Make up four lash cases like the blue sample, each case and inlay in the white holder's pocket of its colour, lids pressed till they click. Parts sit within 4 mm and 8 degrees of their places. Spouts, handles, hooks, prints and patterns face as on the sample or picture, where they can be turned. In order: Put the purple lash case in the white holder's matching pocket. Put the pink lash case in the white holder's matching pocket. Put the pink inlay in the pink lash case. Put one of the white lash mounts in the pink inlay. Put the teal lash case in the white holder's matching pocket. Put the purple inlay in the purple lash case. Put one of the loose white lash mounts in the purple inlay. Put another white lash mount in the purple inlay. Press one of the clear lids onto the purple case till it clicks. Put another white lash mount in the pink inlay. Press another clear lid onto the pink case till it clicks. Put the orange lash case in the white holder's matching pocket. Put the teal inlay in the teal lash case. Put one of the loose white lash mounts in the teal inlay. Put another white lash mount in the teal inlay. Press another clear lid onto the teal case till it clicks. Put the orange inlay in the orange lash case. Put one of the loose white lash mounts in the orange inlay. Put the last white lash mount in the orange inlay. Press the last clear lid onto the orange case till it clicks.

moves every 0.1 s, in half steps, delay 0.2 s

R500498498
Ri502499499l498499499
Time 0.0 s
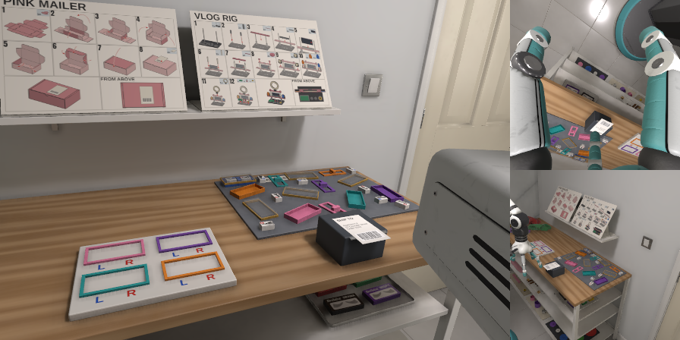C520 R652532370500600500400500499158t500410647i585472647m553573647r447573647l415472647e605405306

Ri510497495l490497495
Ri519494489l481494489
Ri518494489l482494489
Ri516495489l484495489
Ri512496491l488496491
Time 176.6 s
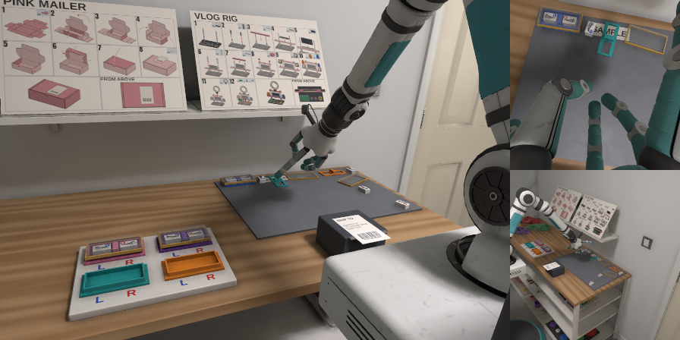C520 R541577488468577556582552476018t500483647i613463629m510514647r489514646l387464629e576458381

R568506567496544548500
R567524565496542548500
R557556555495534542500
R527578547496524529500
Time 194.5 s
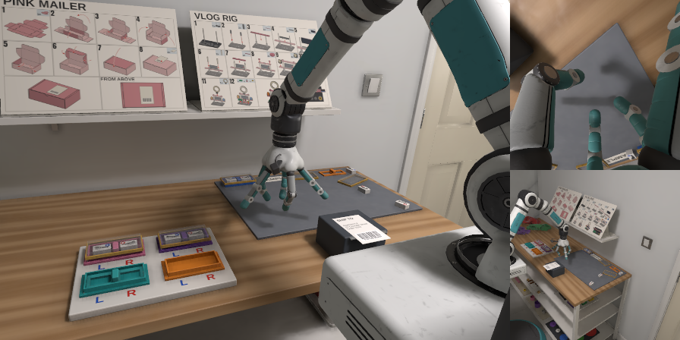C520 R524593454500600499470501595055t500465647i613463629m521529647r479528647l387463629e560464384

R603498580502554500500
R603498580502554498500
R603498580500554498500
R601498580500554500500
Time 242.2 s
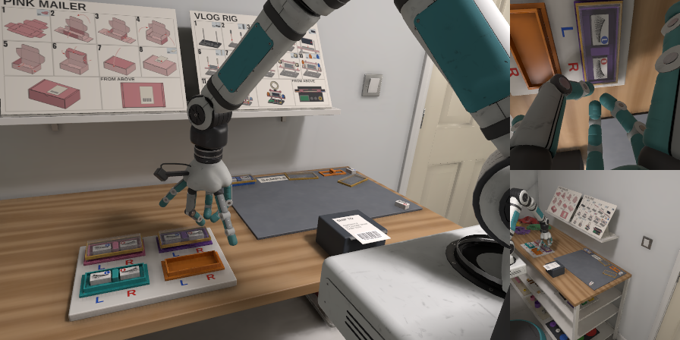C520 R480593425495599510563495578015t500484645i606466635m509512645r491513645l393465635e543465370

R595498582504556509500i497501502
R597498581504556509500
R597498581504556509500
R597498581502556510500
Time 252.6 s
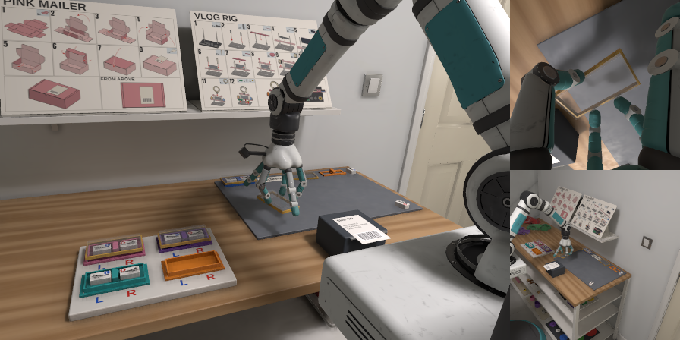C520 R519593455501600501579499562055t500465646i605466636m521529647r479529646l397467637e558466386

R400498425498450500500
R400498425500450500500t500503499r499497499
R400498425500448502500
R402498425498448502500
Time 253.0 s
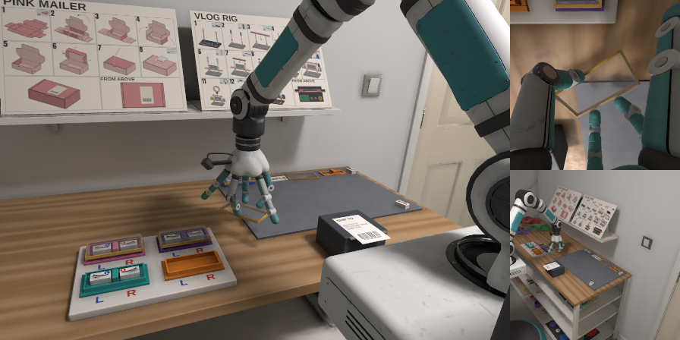C520 R497593439501600500550500586055t500465646i605466636m521529647r479529646l397467637e549466379

R402498425498450502500
R402498425498452500500
R400496425500450500500
R402498425500450502500
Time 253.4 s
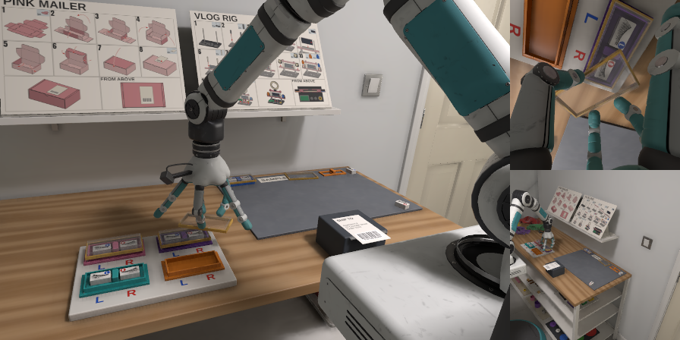C520 R475593423500600500514500599056t500465646i605466636m521529647r478528646l397467637e540469374

R405498420498454502500
R412498415498462502500
R425498408500474502500
R441500406500484500500
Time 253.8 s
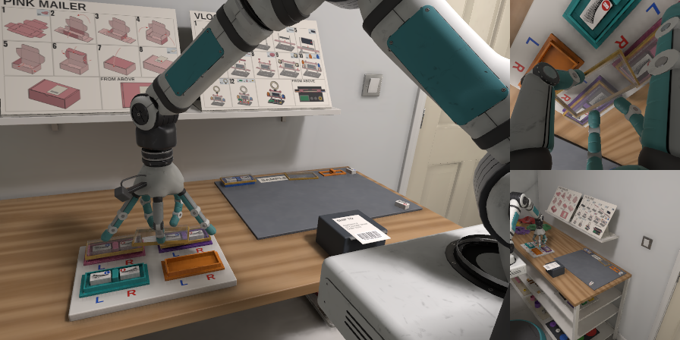C520 R453593407501600500478500598056t500465646i605466636m521529647r478528646l397467637e529474368

R462508426
R480518453r501498500
R493514479498500502500
R500502492
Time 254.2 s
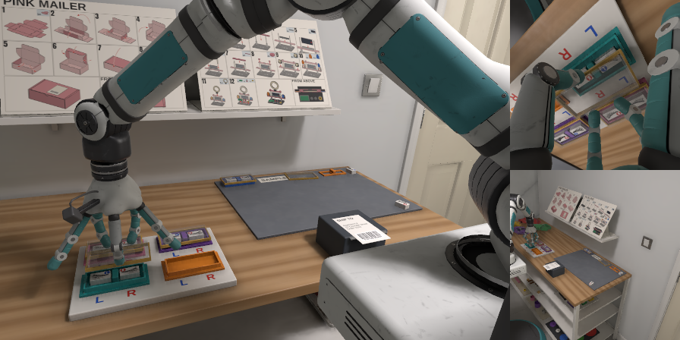C520 R439594388501600500465500594056t500465646i605466636m521529647r478528646l397467637e522478360

hold
hold
hold
hold
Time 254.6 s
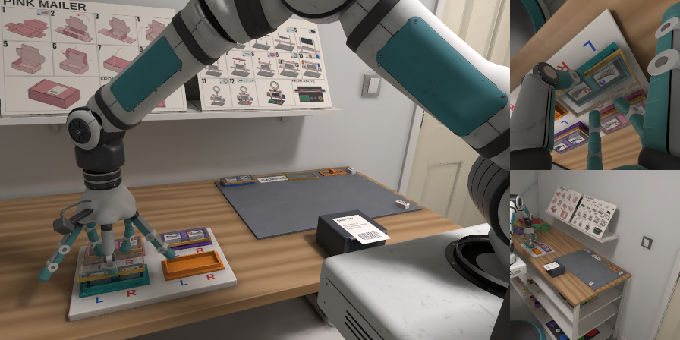C520 R438596385500600500464500593056t500465646i605466636m521529647r478529647l397467637e521479359

R504498501
hold
hold
R504496499
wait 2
R504508499500498500500
R506518499
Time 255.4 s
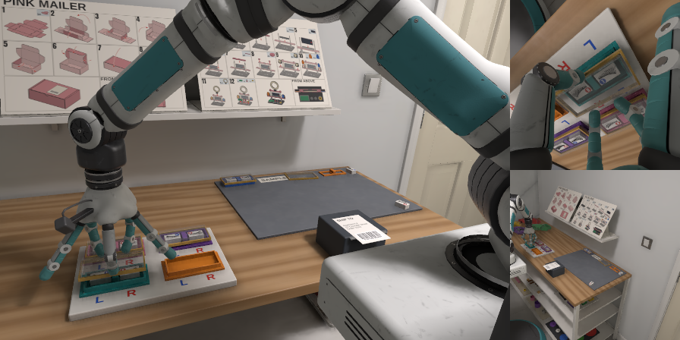C520 R438596386500600500465500594056t500465646i605466636m521529647r478529647l397467637e521479359

R506520499500498500500
R504514499
R504510499
R504506499
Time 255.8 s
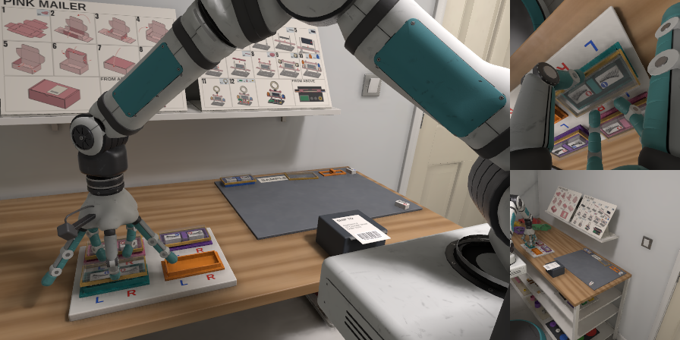C520 R439599386500600500463500593056t500465646i605466636m521529647r478529647l397467637e520480360

hold
hold
hold
R502502500
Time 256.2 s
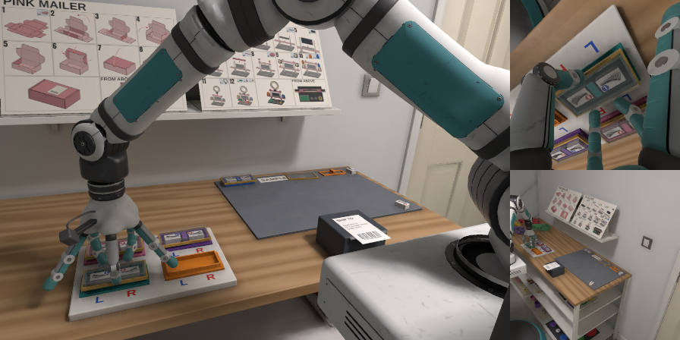C520 R439601386500600500463500593056t500465646i605466636m521529647r478529647l397467637e520481360

R502508500
R502512500
R502516500
R503520497
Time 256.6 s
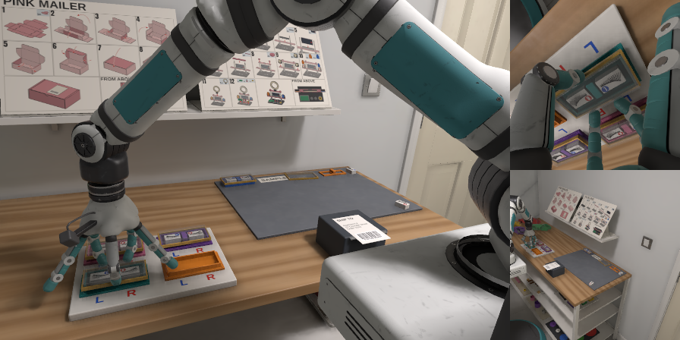C520 R439602386500600500463500593055t500465646i605466636m521529646r479529647l397467637e519481360

R503522497
R504522499
Rm500499500r502498500
hold
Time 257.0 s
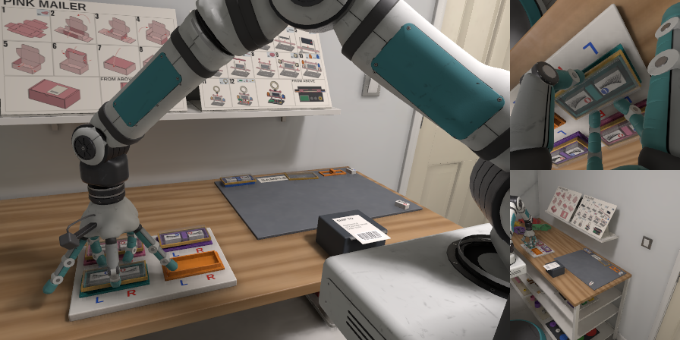C520 R439603386499600500463500593055t500465646i605466636m521529646r479529646l397467637e519482360

hold
R504504499t500502500i501500499r501499500l498499499
R504492499t500500501i501500500m500500501r500499500l499500500
R504490499t500499500m500501500r499500500
Ri501500499m501501500r499501500
Rt500499499
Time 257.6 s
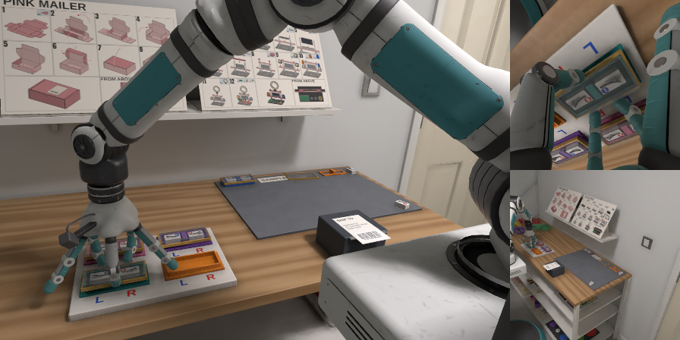C520 R439602386500600500463500593056t500464646i605466637m521530646r479529646l396466637e519482360

Rt500498500i499500501m501501500r499502500
R504494499t500501500i508497493m500499500r501499500l490496491
R504480499t500505500m498496500r503496500
R502460500t500509500m495493500r505493500
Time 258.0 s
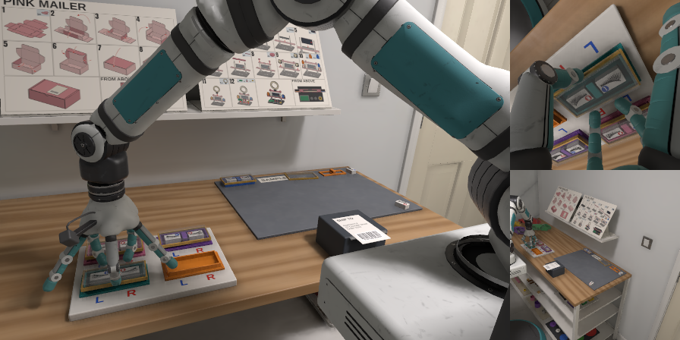C520 R439602386500600500463500593059t500463646i605466636m522531646r478530646l397467638e519481360

R504434501t500510500m494491500r506491500
R511414506502506502500t500511500m493491500r507491500
R532408526505520503500t500511500m493491500r507491500
R558416549507534503500t500511500m493490500r507491500
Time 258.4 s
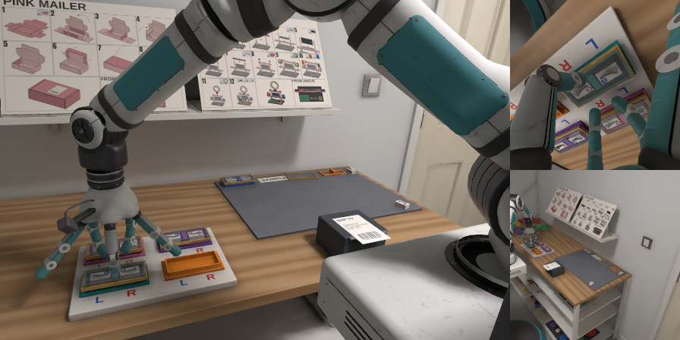C520 R439594386500600500463500593044t500471646i613463629m518525646r482524646l389464631e522477359

R580446569509546504500t500511500m493490500r507491500
R591474579512552508500t500502499i499500501m498497499r502497499l499500499
R595492582512556508500t500500501i499500500m499499499r501499499l498499498
R596496584512556510500t500502501m498498500r501498500
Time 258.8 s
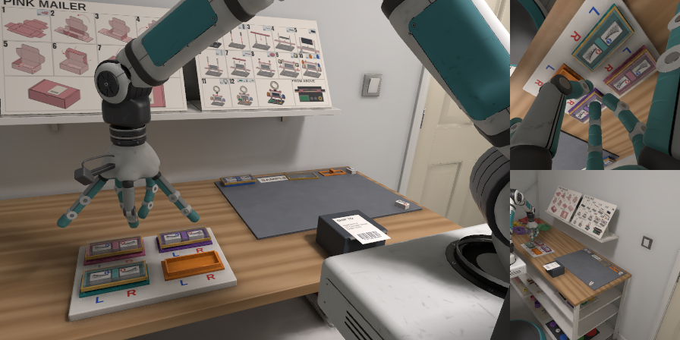C520 R450577396498600505486495599018t500484646i613463629m510514647r490514647l389464631e535466359

R596500584513556512500t500502499m498498499r501498499l498499498
R598498583511556514500t500503498i500501500m498497499r502497499l501501501
R598498583509556514500t500502500i504499496m499498500r501498500l499500499
R596498584509556514500t500502500i504499496m500499500r501499500l500500499
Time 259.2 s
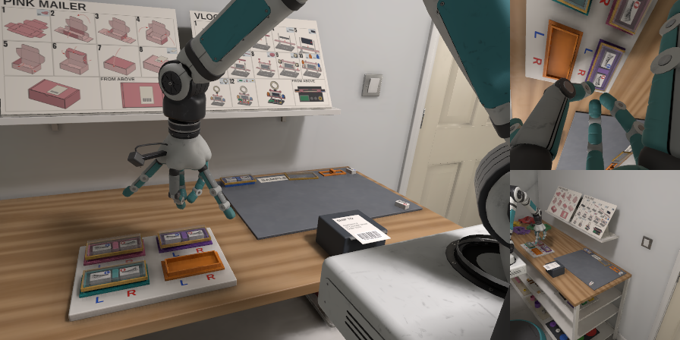C520 R470577414494599515528487595012t500486647i609464633m508511647r492512646l388463630e548459361

R596498584510554516500t500502499i502499498m499499499r501499499l501500500
R595498582510554518500t500499500i505498495m499500500r500501500l498499498
R595498582511554520500t500499501i504499497m500500501r500500501
R596498584509554521500l496499497
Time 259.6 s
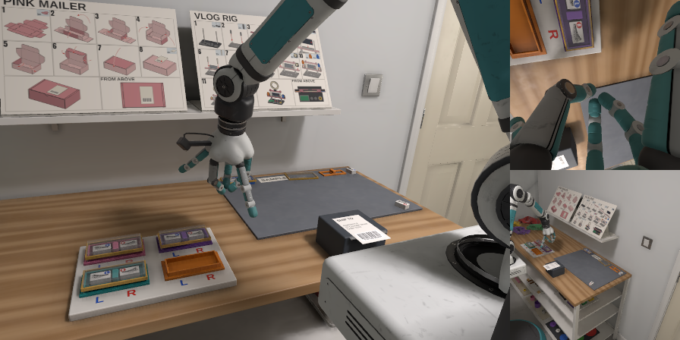C520 R490577433491596525565487575008t500489646i608465634m507510646r493510646l391465633e558455363

R596498584507554523500i504499496l496499496
R596500584507552525500
R596498584507552525500i502499498
R598498583507552525500
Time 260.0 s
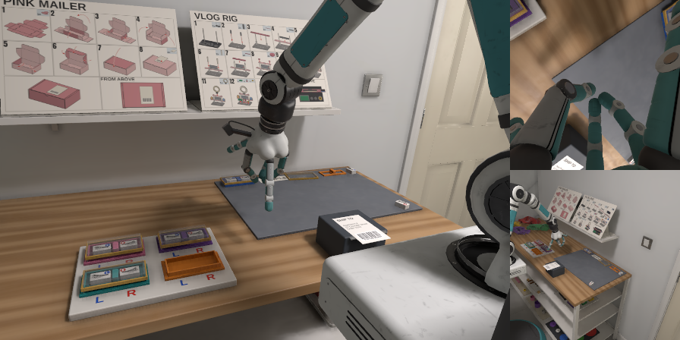C520 R510577451487593534591497542009t500488647i611464631m508510647r492510647l389464631e566454366

R596498586506550527500
R596498584506550529500
R595500582506548529500
R593498580504546530500
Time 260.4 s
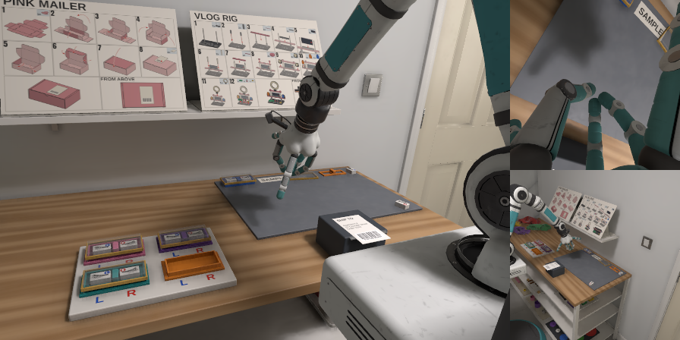C520 R530577469484589544599515505009t500488647i613463629m508510647r492510647l387463629e571455371

R586498576504542530500
R580500569504538528500
R577500563504538528500
R576498566502538530500
